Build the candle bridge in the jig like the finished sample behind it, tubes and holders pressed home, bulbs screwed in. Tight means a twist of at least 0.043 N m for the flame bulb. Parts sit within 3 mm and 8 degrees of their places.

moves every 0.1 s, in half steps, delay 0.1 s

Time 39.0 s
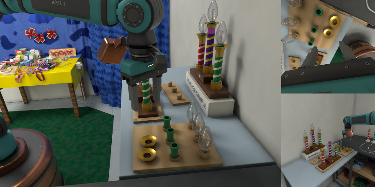C527 R501574377500600500420500440063

R498610498
R498582502
R498548504
hold
hold
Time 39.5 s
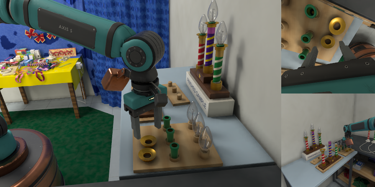C527 R501593376500600500420500440063

hold
hold
R500516500
R500532500500500500497
R500546500
R500548502
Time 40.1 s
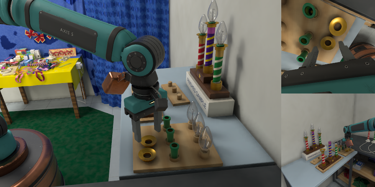C527 R501597376500600501420500440060

R498536502
R498526502
hold
R498506502498500500497
hold
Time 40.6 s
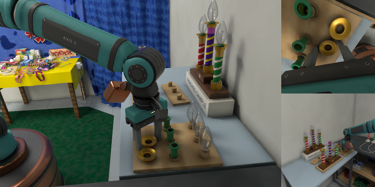C527 R501603376500600501420500440060

R498500502500500500497
hold
R498498502500500500497
hold
R500498502500500500497
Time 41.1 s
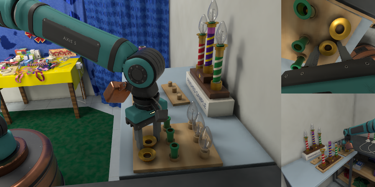C527 R501603376500600500420500440051

hold
R500500500500500500497
R498500502
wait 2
R498482502
R498458504
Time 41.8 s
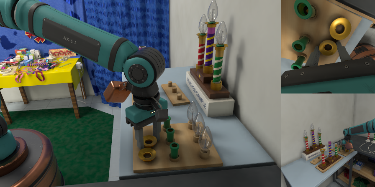C527 R501603376499600500420500440048

R497422508
R498394518
R499378532
R499378548
R499386566
